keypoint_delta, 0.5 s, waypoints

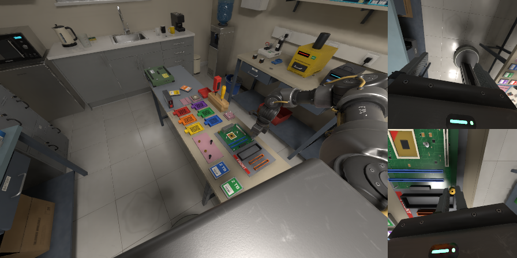R 374 646 482, 0 100 0, 74 0 67, 15. L -549 267 155, 0 100 0, 92 0 39, 110. Base. Camera 705, 0 77 64, 100 0 0

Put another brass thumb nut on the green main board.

R503504501504501501496501497 L499500499 B500500500
